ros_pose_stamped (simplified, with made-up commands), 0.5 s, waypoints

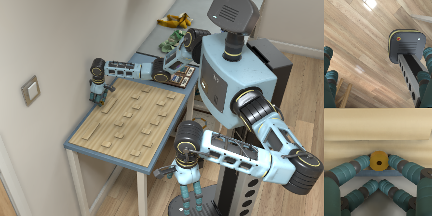R 461 -526 25, 7 -7 -99, 66 75 0, 21, tips 18 -17 131, 19 20 131, -19 8 128, -19 -7 128. L 384 370 396, 0 0 -100, 0 -100 0, 112, tips 19 66 131, 19 -66 131, -19 -66 131, -19 66 131. Base. Camera 676 936 1288, -27 -69 -67, -94 35 2
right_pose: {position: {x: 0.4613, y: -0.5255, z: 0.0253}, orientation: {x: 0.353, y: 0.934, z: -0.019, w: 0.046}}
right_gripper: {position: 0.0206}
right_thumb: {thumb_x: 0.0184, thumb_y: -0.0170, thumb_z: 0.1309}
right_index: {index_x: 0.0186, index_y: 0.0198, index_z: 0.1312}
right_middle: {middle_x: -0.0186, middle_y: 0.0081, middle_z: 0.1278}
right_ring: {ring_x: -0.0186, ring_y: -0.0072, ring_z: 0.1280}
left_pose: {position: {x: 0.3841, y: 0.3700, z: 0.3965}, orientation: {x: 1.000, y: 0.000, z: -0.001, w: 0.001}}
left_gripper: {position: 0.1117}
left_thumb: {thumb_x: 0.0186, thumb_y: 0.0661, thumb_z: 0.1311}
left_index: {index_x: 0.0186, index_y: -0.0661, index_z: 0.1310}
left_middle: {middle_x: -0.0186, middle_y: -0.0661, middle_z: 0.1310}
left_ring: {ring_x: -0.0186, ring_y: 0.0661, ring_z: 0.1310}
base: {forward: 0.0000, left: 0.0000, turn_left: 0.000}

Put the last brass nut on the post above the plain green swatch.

right_pose: {position: {x: 0.4370, y: -0.5388, z: 0.0694}, orientation: {x: 0.353, y: 0.934, z: -0.020, w: 0.046}}
right_gripper: {position: 0.0056}
right_thumb: {thumb_x: 0.0184, thumb_y: -0.0089, thumb_z: 0.1283}
right_index: {index_x: 0.0186, index_y: 0.0067, index_z: 0.1267}
right_middle: {middle_x: -0.0186, middle_y: 0.0065, middle_z: 0.1272}
right_ring: {ring_x: -0.0186, ring_y: -0.0068, ring_z: 0.1277}
left_pose: {position: {x: 0.3842, y: 0.3697, z: 0.3965}, orientation: {x: 1.000, y: 0.000, z: -0.001, w: 0.001}}
base: {forward: -0.0001, left: 0.0000, turn_left: 0.000}
